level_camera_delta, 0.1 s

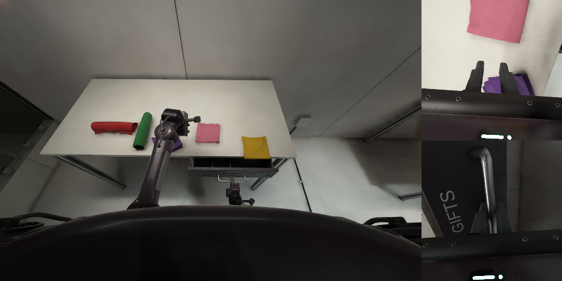R 129 870 259, 0 45 89, 0 89 -45, 12. L -125 629 467, 12 90 42, 0 42 -91, 25. Base. Head 0 58. Camera 1641, 0 85 53, 100 0 0

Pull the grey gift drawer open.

R502501496499500500496 L500500500500500500500 B491500500 E500500
